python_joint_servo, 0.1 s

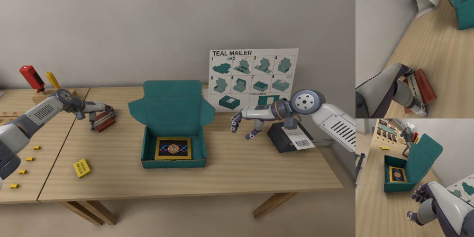R joints 39 58 -42 101 93 -61 -27, 515 -232 145, -9 17 -98, 57 81 9, 35, tips 15 22 125, 21 72 125, 4 72 126, -13 73 122, -28 75 109. L joints 60 39 -69 41 107 -49 -59, 683 364 14, 0 0 -100, -74 67 0, 96, tips 15 12 123, 21 -105 125, 4 -106 125, -13 -107 122, -28 -105 102. Torso joints 691. Base. Head 0 48. Camera 129 0 651, 67 0 -74, 0 -100 0
right.servo_j([0.676, 1.011, -0.735, 1.759, 1.629, -1.070, -0.471])
right.gripper.move(0.035)
right.move_thumb(0.015, 0.022, 0.125)
right.move_index(0.021, 0.072, 0.125)
right.move_middle(0.004, 0.072, 0.126)
right.move_ring(-0.013, 0.073, 0.122)
right.move_little(-0.028, 0.075, 0.109)
left.servo_j([1.039, 0.680, -1.203, 0.709, 1.861, -0.854, -1.030])
left.gripper.move(0.096)
left.move_thumb(0.015, 0.012, 0.123)
left.move_index(0.021, -0.105, 0.125)
left.move_middle(0.004, -0.106, 0.125)
left.move_ring(-0.013, -0.107, 0.122)
left.move_little(-0.028, -0.105, 0.102)
torso.move(0.691)
base.move(0.000, 0.000, 0.000)
head.move(0.002, 0.838)

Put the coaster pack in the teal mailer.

right.move_thumb(0.015, 0.021, 0.125)
left.servo_j([1.042, 0.677, -1.202, 0.700, 1.862, -0.858, -1.035])
left.move_index(0.021, -0.106, 0.124)
